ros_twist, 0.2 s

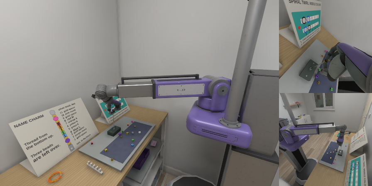R 634 232 974, 0 0 -100, 6 -100 0, 0, tips 17 35 104, 19 59 104, 7 35 84, -9 30 76, -18 32 68. Camera 37 866 1398, 49 -82 -30, -86 -51 0

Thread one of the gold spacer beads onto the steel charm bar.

twist: {linear: {x: 0.000, y: -0.002, z: -0.030}, angular: {x: -0.03, y: -0.06, z: 0.00}}
gripper: {position: 0.000}
thumb: {thumb_x: 0.000, thumb_y: 0.000, thumb_z: 0.000}
index: {index_x: 0.000, index_y: 0.000, index_z: 0.000}
middle: {middle_x: 0.000, middle_y: 0.000, middle_z: 0.000}
ring: {ring_x: 0.000, ring_y: 0.000, ring_z: 0.000}
little: {little_x: 0.000, little_y: 0.000, little_z: 0.000}
